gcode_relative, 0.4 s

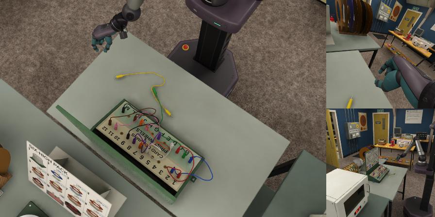R 533 -273 995, 35 2 -94, 59 -78 21, 10, tips 15 29 124, 15 64 125, 6 43 74, -10 40 66, -21 39 59. Base. Camera 914 364 2192, -25 -20 -95, -60 80 -1

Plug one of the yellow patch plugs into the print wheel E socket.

G91 G1 X-0.4 Y21.3 Z-20.5 A-21.4 B3.5 C11.4 S10.0
